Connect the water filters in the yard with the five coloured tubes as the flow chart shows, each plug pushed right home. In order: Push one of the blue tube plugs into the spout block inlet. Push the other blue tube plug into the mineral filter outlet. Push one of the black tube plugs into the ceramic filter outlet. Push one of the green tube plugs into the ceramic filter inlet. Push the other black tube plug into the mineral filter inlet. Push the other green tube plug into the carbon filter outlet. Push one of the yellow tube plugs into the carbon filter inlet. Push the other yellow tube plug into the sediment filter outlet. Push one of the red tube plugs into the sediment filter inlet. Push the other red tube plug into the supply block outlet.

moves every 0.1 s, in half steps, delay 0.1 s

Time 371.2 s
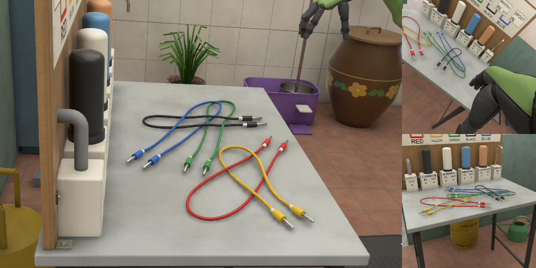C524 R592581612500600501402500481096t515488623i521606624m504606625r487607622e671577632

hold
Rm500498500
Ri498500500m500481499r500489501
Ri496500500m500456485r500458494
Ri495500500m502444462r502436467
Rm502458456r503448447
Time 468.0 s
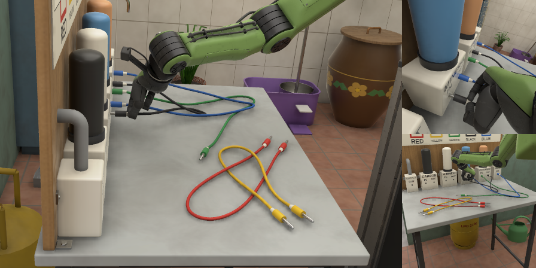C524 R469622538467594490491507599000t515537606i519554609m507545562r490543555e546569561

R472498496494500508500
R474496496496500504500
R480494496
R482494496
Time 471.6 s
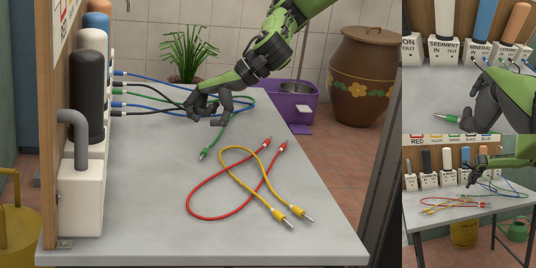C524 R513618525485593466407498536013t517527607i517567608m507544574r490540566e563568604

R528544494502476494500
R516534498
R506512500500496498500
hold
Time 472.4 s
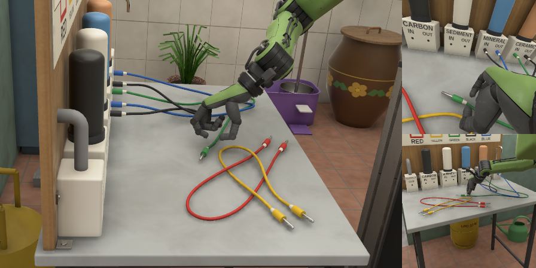C524 R517626524493593465402501521011t517528607i517565608m507544574r490540566e567569606

R486528494500496500500t501504498i501496498m500500499r500500499
R492524496500498498500t500501500i500499500m500500501r500500501
R498518498500498498500t500501499i500497499m500500499r500500499
R500510500t500498501i500501501m500500501r500500501
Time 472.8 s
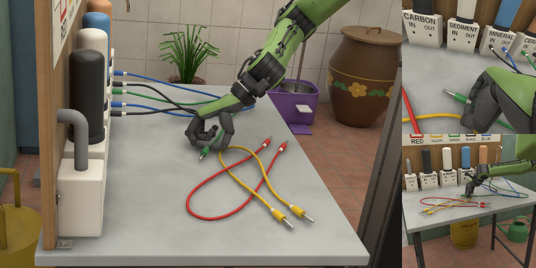C524 R515632522495593465402501518006t518532605i518562607m507544574r490540566e569573603

Ri500501501
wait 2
Rt499498502
Rt499503501i500495500
Rt499504501
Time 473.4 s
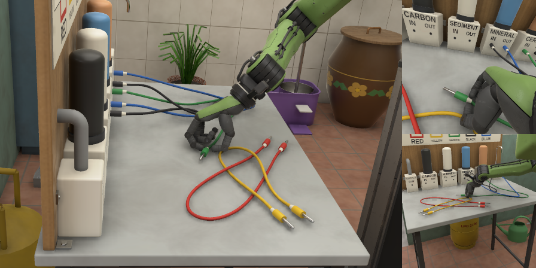C524 R515633522495593464402502518007t518532606i518563608m506544574r490540566e570573603

Ri501495500
Rt500503500i501495500
Rt500503499i501495500
Rt499499499i500495500
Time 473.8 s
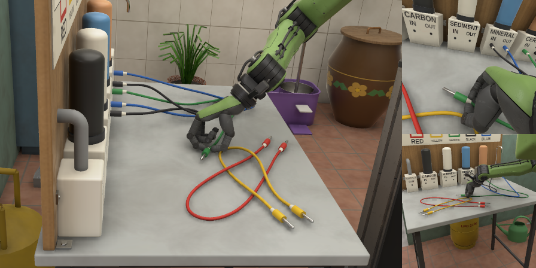C524 R515633522495593464402502518001t518534607i519557608m507544574r490540566e570573603

Rt500499499i500499499
Rt500506496i501493496m500500498r500500498
R498500500t501514493i502488492m500500497r500500497
Rt501518491i503485490m500500497
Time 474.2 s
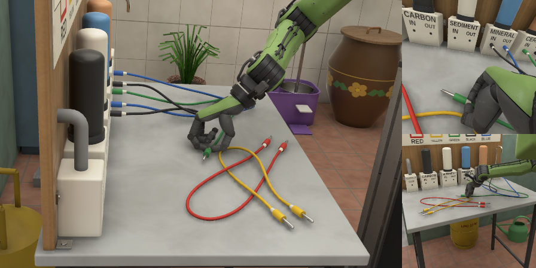C524 R515633522495593464402502518000t518534606i519554607m507544574r490540566e570573603

R498492500498500502500m500500497r500500497
R496480502494500502500i502485490m500500497r500500497
R496468502488500504500t502516490m500500497
R500456500480500502500m500500497r500500497
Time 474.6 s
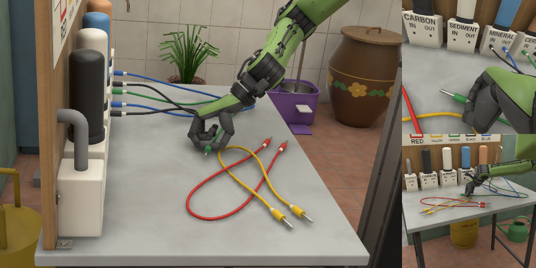C524 R515631523494593463402501518000t518536606i519553607m507544570r490540562e568572605

R504462498480500500500t502517490m500500497
R502482498m500500497r500501497
R500496500496498500500
Ri503484490m500500497r500501498
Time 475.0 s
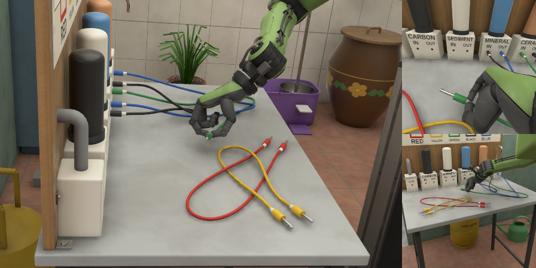C524 R515624522493588452402502518000t518537606i519553607m507544566r490541559e563563610

R500500500500500500500
Rm500501498r500501498
R500498496500504500500
R490488482498516500500
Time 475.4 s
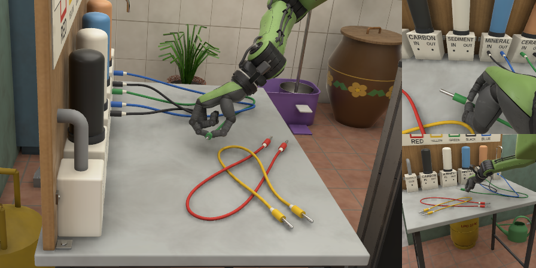C524 R515624522494587452402502517000t518536606i519553608m507544563r490542557e563563610

R480478466496528498500
R476476458496534496500
R474478458496536492500
R474480458494536490500
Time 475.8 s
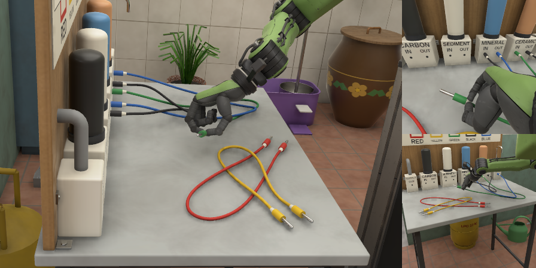C524 R511620516487586451406505534000t518536606i519553608m507545563r490542556e565572601

R474480460494534488500
R476484460496534486500
R476488460498532484500
R476494460498532482500
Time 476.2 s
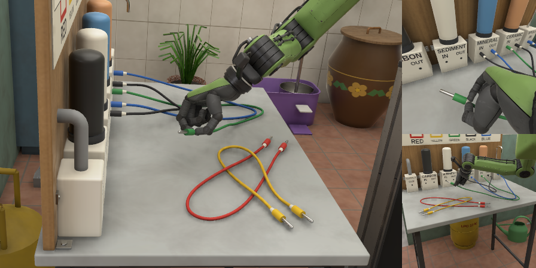C524 R505617507481586452419514557000t518536606i519553608m507545563r490542556e565581583

R476498462498532482500
R478498464498530482500
R478498466498530482500
R480500466498532482500
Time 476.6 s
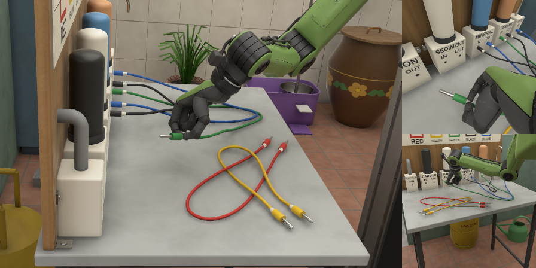C524 R500616499482588455438525574000t518536606i519553608m507545563r490542556e563583564

R482500466498532482500
R482498468500532482500
R484498468500532482500
R486500466500532482500
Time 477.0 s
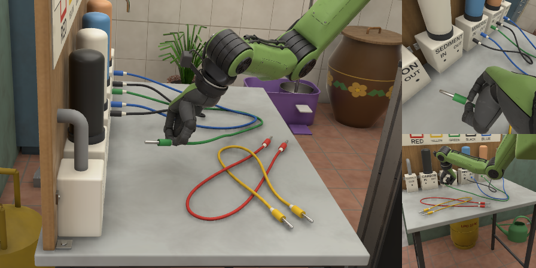C524 R496616492484589458462533586000t518536606i519553608m507545563r490542556e559579547

R486502466500532484500
R480508468500528486500
R474518472500522488500
R466524482498514492500
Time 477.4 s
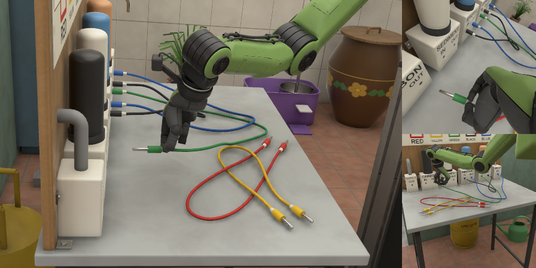C524 R492617484486591462487537592000t518536606i519553608m507545563r490542556e554571532

R466526490498506496500
R478516498498502498500
hold
hold
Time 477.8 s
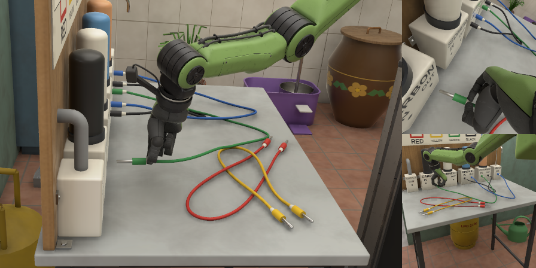C524 R486622482488591461495538592000t518536606i519553608m507545563r490542556e550562524

hold
R494500500498502504500
R486500498496506506500
R482500498496506504500
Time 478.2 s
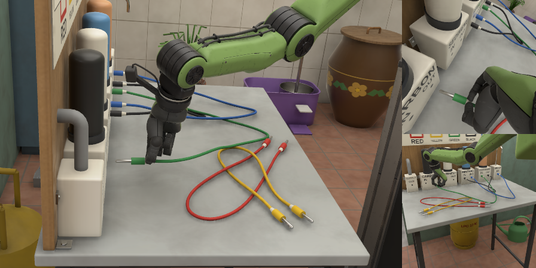C524 R485622482486591461495539592000t518536606i519553608m507545563r490542556e550562524

R480498498496504502500
R482498498
R484498498498500500500
hold
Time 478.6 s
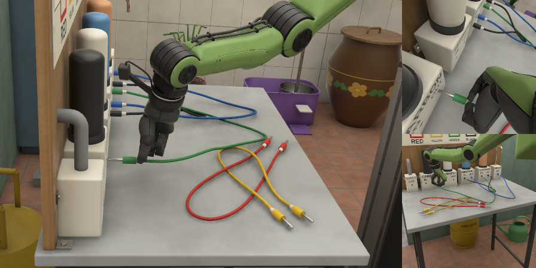C524 R481622481483590459497541591000t518536606i519553608m507545563r490542556e548559523

hold
R500500500
hold
hold
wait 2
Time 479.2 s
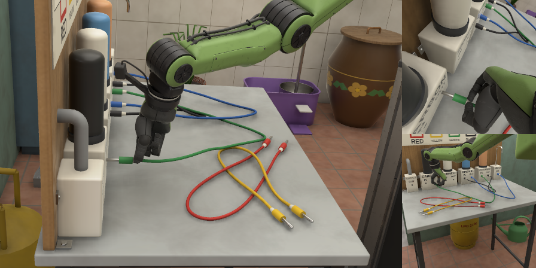C524 R480622481483589458497542591000t518536606i519553608m507545563r490542556e547557522

hold
R500500498
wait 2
R500500500500500500500
hold
R496498500498502502500
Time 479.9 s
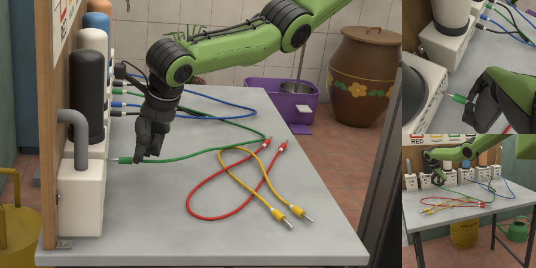C524 R480622481483589458497542591000t518536606i519553608m507545563r490542556e547557522

R490498498496504504500
R486498498494506508500
R484496498492506512500
R482498498492506514500
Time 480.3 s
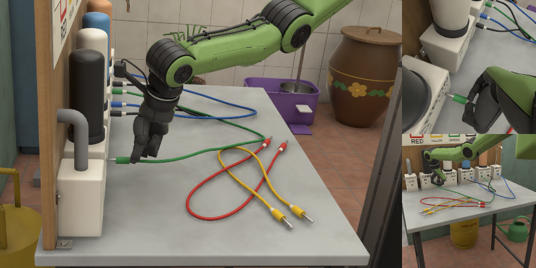C524 R478622481478587456498545590000t517536607i519553608m507545563r490542556e547557522

R482500498490508514500
R480498498490508516500t503518489i504483488r500501500
R476496498490506514500
R472496496492504510500
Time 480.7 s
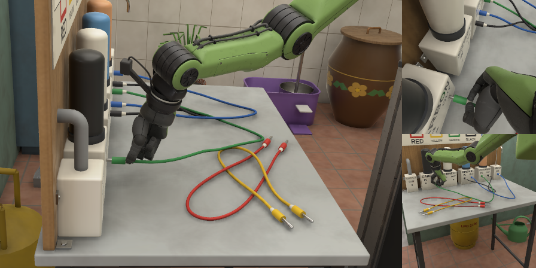C524 R476622480468582452497550587000t516537606i519553608m507545563r490543556e549562525

R470498496494502504500
R476496498
R480494498
R484496498
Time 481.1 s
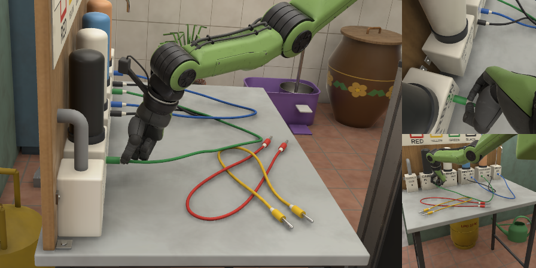C524 R473622480465580451497552586000t516537606i519553608m507545563r490543556e548561525

R492496500
R500496502500500502500
R504496502
R506498502
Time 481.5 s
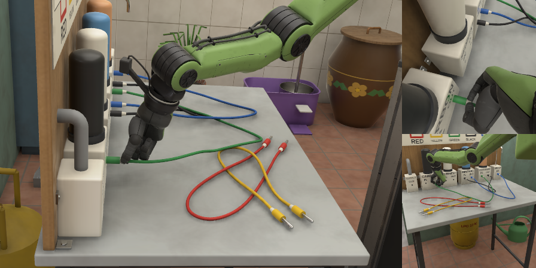C524 R473622480464579451497552586000t516536607i519553608m507545563r490543556e549563527

hold
hold
R502498500
R500500502t503512493i503490492m500500502r500499502
R500500502500500500500t501501497i500503497m500499507r500499505
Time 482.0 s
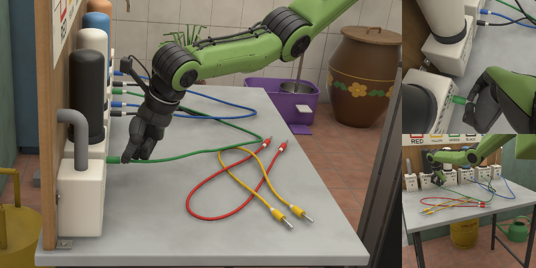C524 R473622480464580451497552586000t516536607i519553609m507545563r490543556e549563527

Rt501493499i499512499m500499506r500497507
Rt501491500i499513500m500499508r500498507
R502494504i498511501r500499505
R510472508504498504500i499504501m499500504r500500504
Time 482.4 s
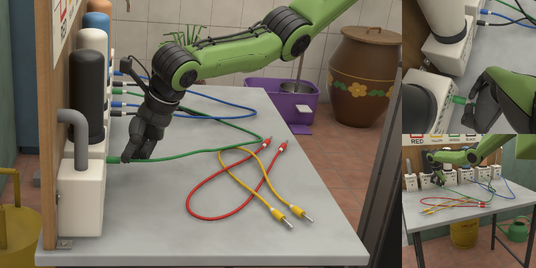C524 R473622480465580451497551586007t517531606i518563607m507544570r490540563e549563527

R522450514506492506500r500500502
R536454512508476506500
R548472504510460506500m500500501
R556488495512448508500
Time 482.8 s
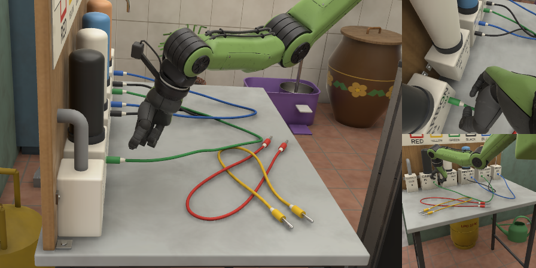C524 R478614482466580451488548587013t518527606i517567608m506543574r490540566e551569533

R562496489512442508500
R566498485510438510500
R566498483510438510500
R566498481508438512500
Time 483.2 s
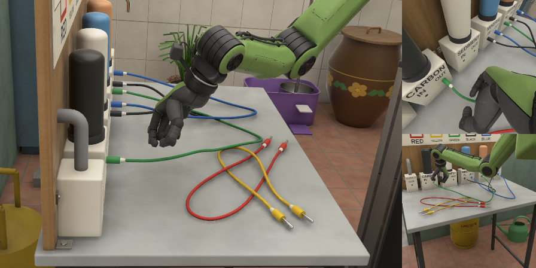C524 R491612481482583447450539578013t518527606i517567608m506543574r490540566e558578543

R568496477506438514500
R568494473506438516500
R566494471506438516500
R566496471508438518500
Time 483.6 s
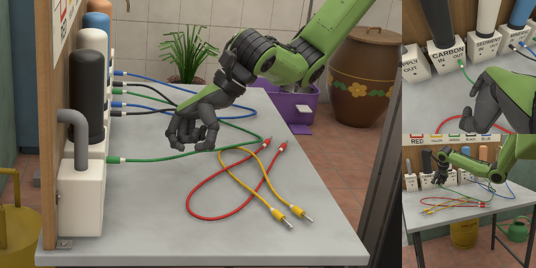C524 R506611477498585448416527548013t518527606i517567608m506543574r490540566e566585551

R568496469508440518500
R568498471508442518500
R566498473508446518500
R558498479506454516500
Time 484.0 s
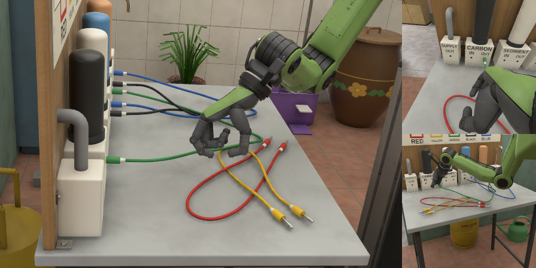C524 R521610471509589455401513507013t518527606i517567608m506543574r490540566e574589554

R546498484504464514500
R528500490502480508500
R510500494
hold
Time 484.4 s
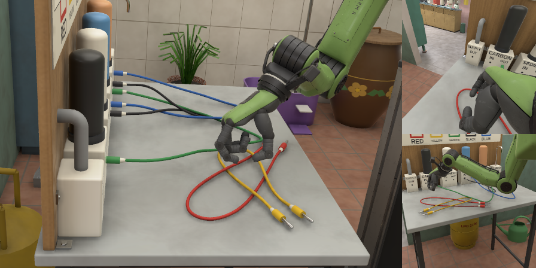C524 R530610468511592462402503481013t518527606i517567608m506543574r490540566e580592554

hold
hold
hold
R502506500
R500518500e500518500
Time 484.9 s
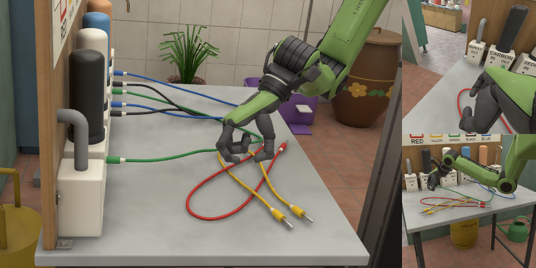C524 R530610467511592461402503480013t518527606i517567608m506543574r490540566e581592554

R500534500e500536498
R500542500e500544498
R500540498e500542498
R500528500e500532498
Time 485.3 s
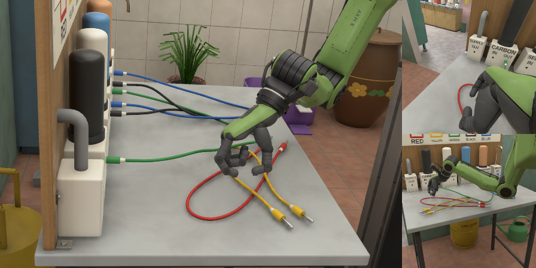C524 R530618468511592461402504480013t518527606i517567608m506543574r490540566e581598554

R502512500
hold
hold
hold
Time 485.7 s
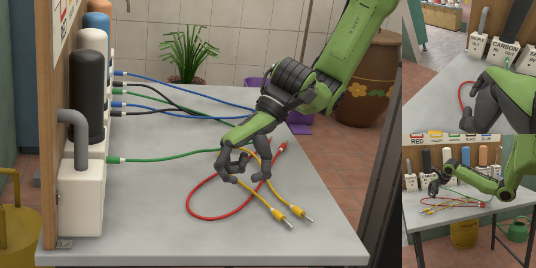C524 R531620468511592461402503480013t518527606i517567608m506543574r490540566e581602554

R500500500500500502500
R502498502490496508500
R508496504482492514500
R524498508484488514500
R538500506492484512500
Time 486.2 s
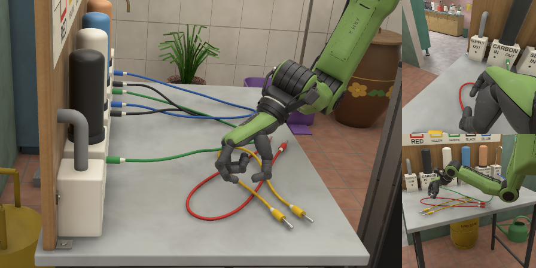C524 R531620468507589456403497477013t518527606i517567608m506543574r490540566e582603558

R546508500506482506500
R548518494518482500500
R544524492522480498500
R540526494520482498500
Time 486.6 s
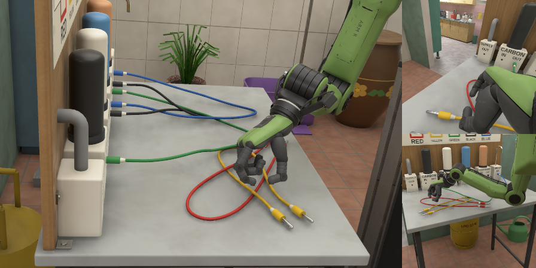C524 R540622468509591459407493465013t518527606i517567608m506543574r490540566e589605560

R526516498512488498500
hold
R502500498
hold
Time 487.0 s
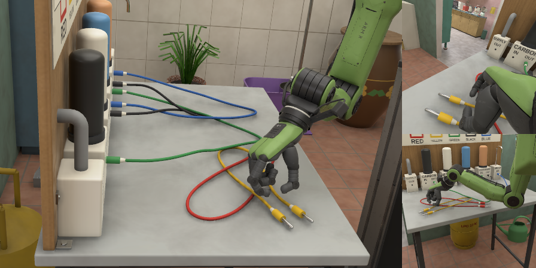C524 R546625468513594469410498456013t518527606i517567608m506543574r490540566e593605557

hold
hold
R496508490t500502500i501498499
R492518482500500498500t500506498i501494497m500500498r500500498
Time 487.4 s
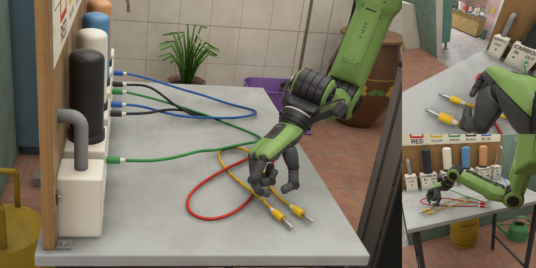C524 R546626467513594469410498456013t518527606i517567608m506543574r490540566e593605556

R494526482t500502500i501497499m500501500r500500499
R496528486t500506498i501494498m500500498r500500498
R498526492t500499501i500500501m500500501r500500501
R500518498500500500500t500504499i500495499m500500499r500500499
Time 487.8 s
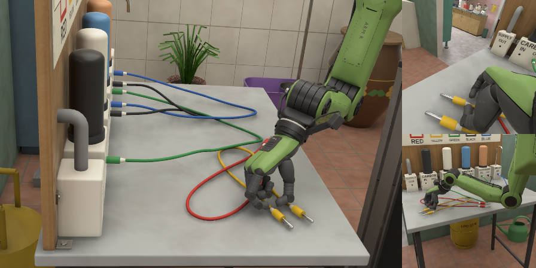C524 R544631464515594469410499456005t518532605i519561606m506544573r490540565e593605554

R500510500t500498501i499502501m500500502r500500502
R500504500m500500501r500500501
Rt500497501
Rt500498501i500501501
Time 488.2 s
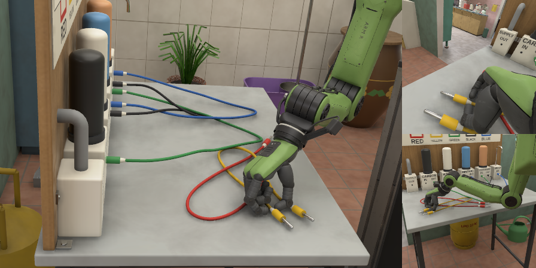C524 R544633464515594469410500455006t518532606i518562607m506543574r490540566e593605554

Rt500498501
hold
hold
hold
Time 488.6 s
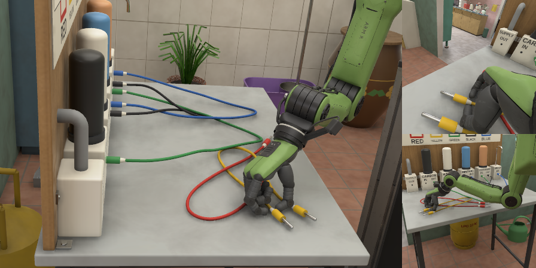C524 R544633464515594469410500455008t518530607i518563608m506543574r490540566e593605554

Rt499504500i500496500
Rt500505500i501495500
Ri501495500
Rt500503500i500495500
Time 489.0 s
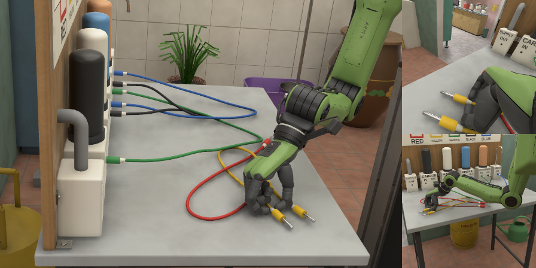C524 R544633464515594469410500456003t518533607i519559608m506543574r490540566e593605554

Ri500495500
Rt500502500i500495500
Rt500498499i500499499
Rt501506496i502493496m500500499r500500499
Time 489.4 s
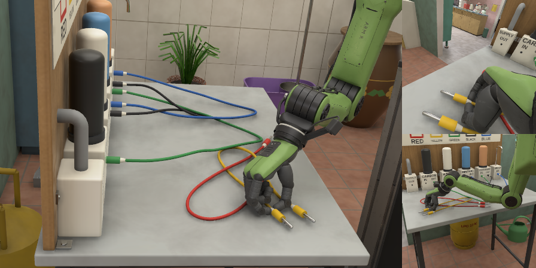C524 R544633464515594469410499455000t518535607i519555609m506543574r490540566e593605554

Rt502513493i503487492m500500497r500500497
Rt502517490i503484489
R500498500i503485490m500500497r500500497
R502486500496502502500m500500497r500500497
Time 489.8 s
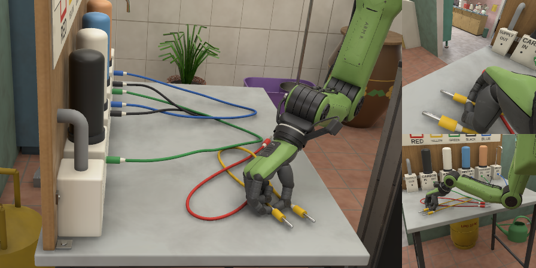C524 R544633464515594469410500455000t518536606i519553607m506543571r490540563e593605554

R502474500490504502500t501512494i502489494m500500497
R504462502482506502500t500507497i501493497m500500497r500500497
R504456502476508502500m500500497r500501497
R504470502482506502500i502492496m500500497
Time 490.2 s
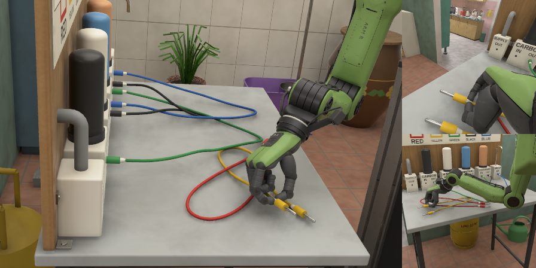C524 R545627464512591460409494459000t518536606i519554608m506543568r490540560e594605556

Rt501508496m500500497r500501497
hold
Rm500501498r500501498
hold
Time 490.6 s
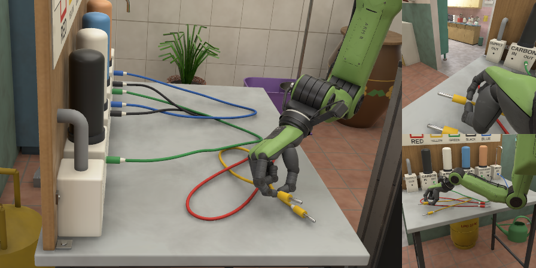C524 R545624464511588454408491461000t518536606i522553608m506543564r490542556e595606559

hold
R484488492502512488500
R468478486504526476500
R456472484506536470500t501509495i499491495m500501499r500501500
